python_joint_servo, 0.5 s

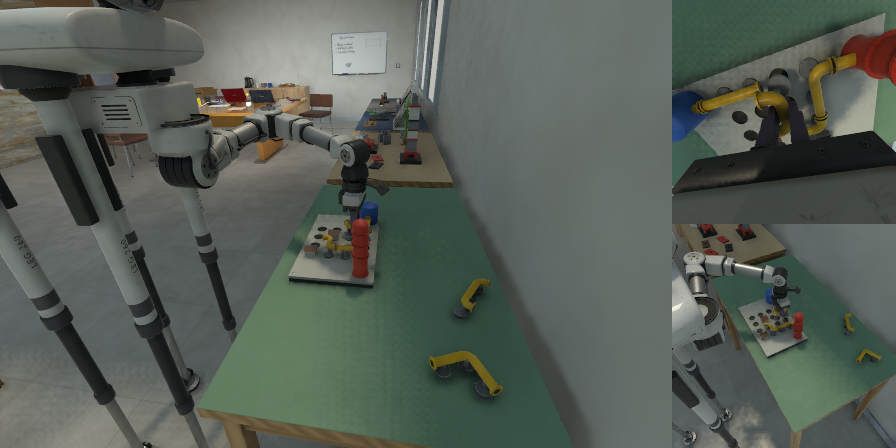R joints -81 96 95 123 88 82 -33, 623 137 94, 0 0 -100, -15 -99 0, 15. Torso joints 628. Base. Camera 664 -664 538, -11 87 -47, 99 10 -3
arm.servo_j([-1.410, 1.674, 1.659, 2.146, 1.534, 1.439, -0.582])
arm.gripper.move(0.015)
torso.move(0.628)
base.move(0.000, 0.000, 0.000)

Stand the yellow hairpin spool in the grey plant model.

arm.servo_j([-1.405, 1.658, 1.693, 2.139, 1.572, 1.418, -0.590])
arm.gripper.move(0.000)
